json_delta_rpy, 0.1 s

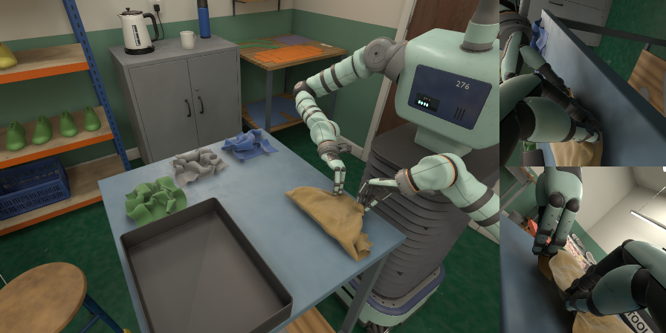R 411 -45 31, 31 48 -82, 44 70 57, 0, tips 13 35 105, 19 41 105, 4 38 106. L 393 41 28, 50 0 -86, 0 100 0, 0, tips 12 -37 105, 18 -44 106, 5 -44 108. Base. Camera 935 335 576, -41 -68 -60, -85 52 -1

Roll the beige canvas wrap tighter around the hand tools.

{"left": {"grip": 0.99, "thumb": {"thumb_x": 0.7, "thumb_y": 10.3, "thumb_z": -2.1}, "index": {"index_x": -1.2, "index_y": -9.3, "index_z": -1.8}, "middle": {"middle_x": -0.2, "middle_y": -11.3, "middle_z": -2.1}}}
